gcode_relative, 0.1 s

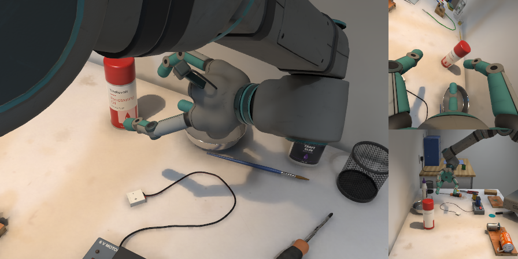R 449 481 189, -43 80 -43, 83 53 16, 98, tips 0 -88 179, 33 19 179, -44 25 179. Camera 299 -16 601, 28 67 -69, 94 -33 6

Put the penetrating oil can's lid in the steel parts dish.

G91 G1 X-1.4 Y9.2 Z-6.4 A2.2 B2.5 C-2.3 S98.6
